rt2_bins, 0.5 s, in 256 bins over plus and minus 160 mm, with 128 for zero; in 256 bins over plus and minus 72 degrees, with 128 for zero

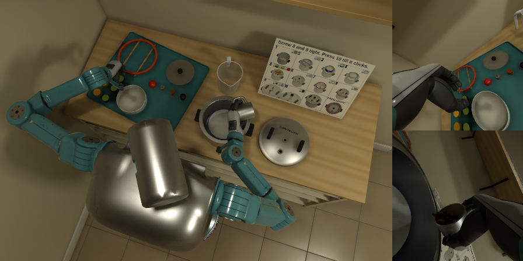R 435 -181 197, 73 -24 -64, 66 50 56, 62, tips 16 6 125, 21 82 125, 4 83 125. L 408 351 250, 0 0 -100, -98 -18 0, 33, tips 15 -22 124, 22 -71 125, 4 -71 125. Base. Camera -42 -202 1395, 27 14 -95, 32 -95 -5

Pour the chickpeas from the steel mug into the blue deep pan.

0 124 135 123 113 119 129 130 128 128 128 128 128 128 128 128 128 128 128 128 128 128 128 166 128 128 128 128 128 128 128 128 128 128 128 128
